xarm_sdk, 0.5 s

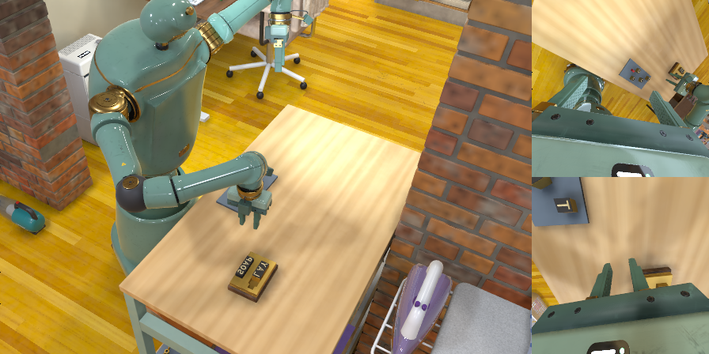R 556 -237 74, 2 0 -100, 99 15 2, 30. L 411 185 310, 22 -31 -92, 35 -86 37, 110. Base. Camera 1021 -1075 1185, -32 64 -70, 87 49 4
right.set_servo_cartesian([555.5, -237.5, 74.1, 179.1, 0.0, 98.4])
right.set_gripper_position(234)
left.set_servo_cartesian([410.7, 184.6, 310.0, 157.9, -4.6, 23.8])
left.set_gripper_position(850)
base.move(0.0, 0.0, 0.0)

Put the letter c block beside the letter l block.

right.set_servo_cartesian([470.6, -126.7, 70.5, 179.7, -0.4, 104.2])
left.set_servo_cartesian([410.8, 184.9, 309.8, 157.9, -4.6, 23.8])
